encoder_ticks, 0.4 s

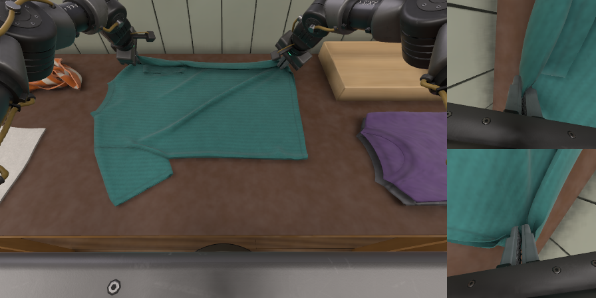R joints 99 14 -129 54 -39 10 -170, 792 -216 31, 48 11 -87, 62 65 43, 4. L joints 95 14 -128 38 -45 9 -144, 822 324 34, 52 9 -85, -85 5 -52, 3. Torso joints 623. Base. Head 0 57. Camera 120 0 505, 54 0 -84, 0 -100 0
3177,2206,582,2664,1609,2167,111,4,3132,2208,594,2482,1537,2155,404,3,623,0,0,2048,2047,2700

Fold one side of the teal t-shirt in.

3171,2221,575,2655,1622,2177,95,0,3119,2185,593,2466,1538,2151,415,1,623,0,0,2048,2047,2700
